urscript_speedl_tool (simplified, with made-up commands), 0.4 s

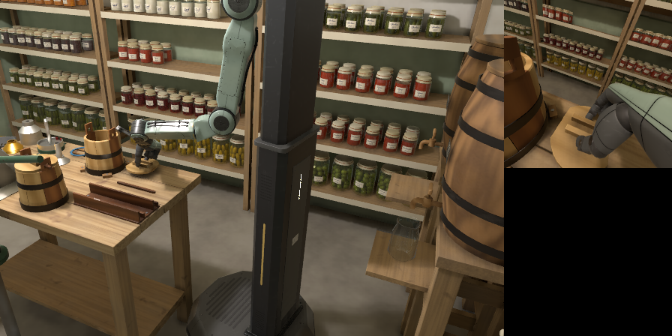R -461 786 1597, -34 93 15, 39 0 92, 22, tips 20 27 149, 20 83 150, 8 54 77, -13 50 68. Base. Camera 837, 1 45 89, 100 -3 0

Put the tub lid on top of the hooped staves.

speedl(in_tool([0.105, 0.080, -0.134, 0.00, 0.00, 0.00]), a=5)
rq_move(239)
set_thumb([0.004, 0.017, -0.004])
set_index([0.003, -0.015, -0.006])
set_middle([0.000, 0.000, 0.000])
set_ring([0.000, 0.002, -0.001])
set_base([0.000, 0.000, 0.000])
